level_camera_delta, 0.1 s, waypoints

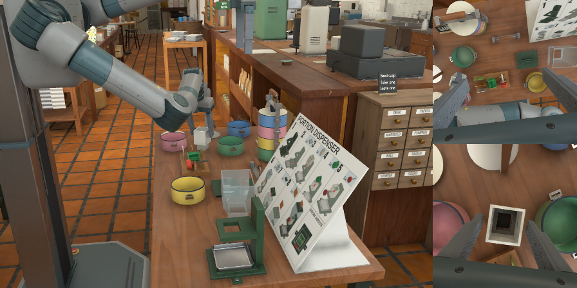R -70 549 1512, 10 97 24, 92 0 -39, 75. L 87 165 1266, 0 100 0, 13 0 -99, 128. Base. Camera 624, -1 37 93, 100 2 0

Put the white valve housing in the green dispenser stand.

R500500500500500500460 L500500500 B500500500
